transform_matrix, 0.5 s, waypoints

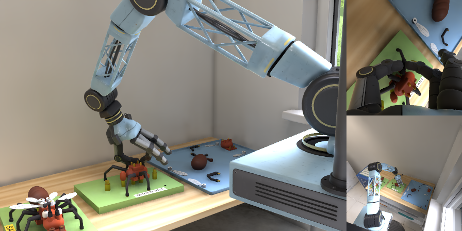R 750 -29 853, -19 -42 -89, -83 -41 37, 3, tips 0 -15 157, 30 95 176, 0 12 159, -30 95 176. Camera -353 921 1361, 69 -69 -23, -71 -70 -2
matrix: 0.518 -0.835 -0.187 0.750 -0.811 -0.410 -0.417 -0.029 0.271 0.367 -0.890 0.853; gripper: 0.003; thumb: 0.000 -0.015 0.157; index: 0.030 0.095 0.176; middle: 0.000 0.012 0.159; ring: -0.030 0.095 0.176

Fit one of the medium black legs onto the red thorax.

matrix: 0.518 -0.835 -0.188 0.752 -0.812 -0.410 -0.416 -0.024 0.271 0.368 -0.890 0.868; gripper: 0.008; thumb: 0.000 -0.018 0.157; middle: 0.000 0.015 0.160
